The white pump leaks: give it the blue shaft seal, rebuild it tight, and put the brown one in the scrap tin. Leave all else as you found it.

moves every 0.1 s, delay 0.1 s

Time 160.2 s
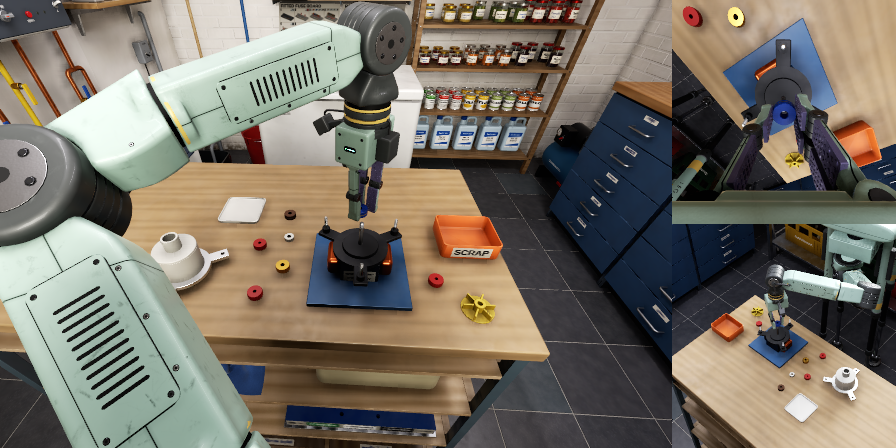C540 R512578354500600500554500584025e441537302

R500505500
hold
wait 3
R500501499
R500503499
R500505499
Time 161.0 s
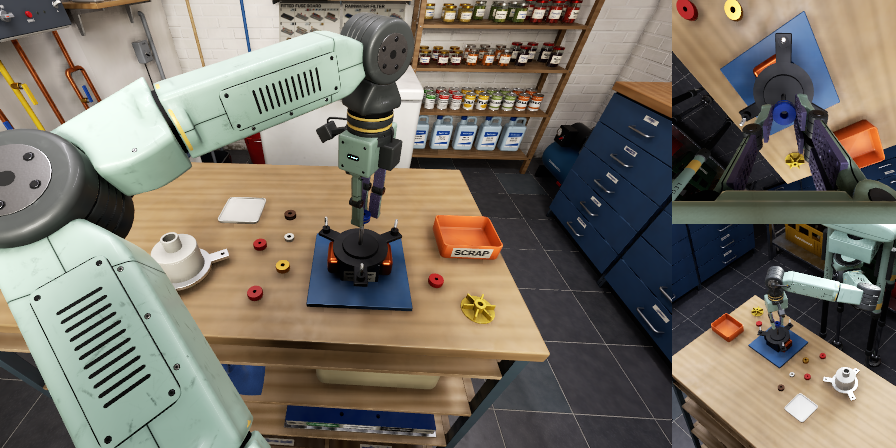C540 R513580354500600500554500584025e440539303

R500506500
R500506500
R500505500
R500505500
R500506500
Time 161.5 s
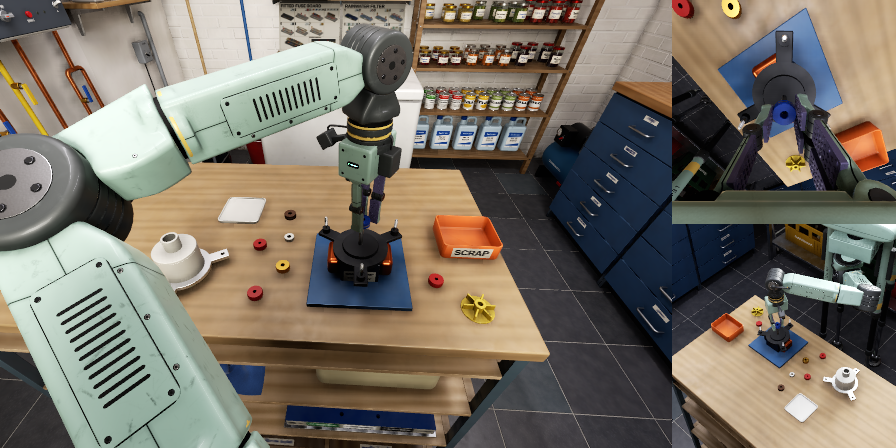C540 R513583353500600500554500584025e440540303

R500506500
R500505500
R500505500
R500506500
R500506500
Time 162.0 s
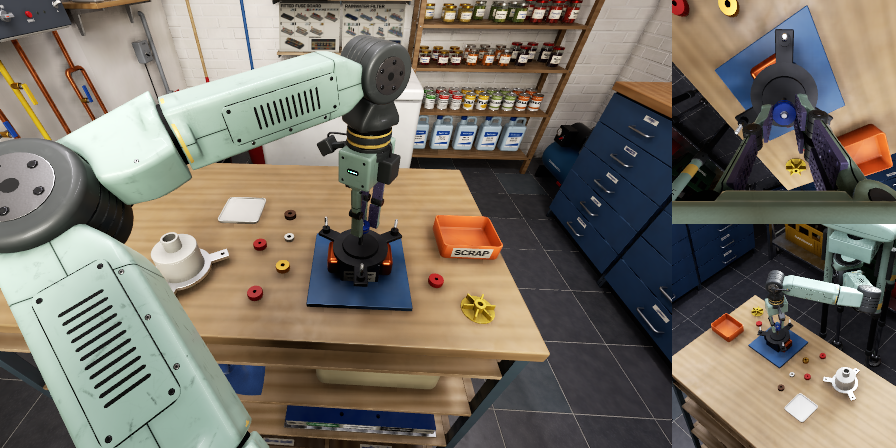C540 R513586353500600500554500584025e439541303

R500505500
R500505500
R500506500
R500506500
R500506500
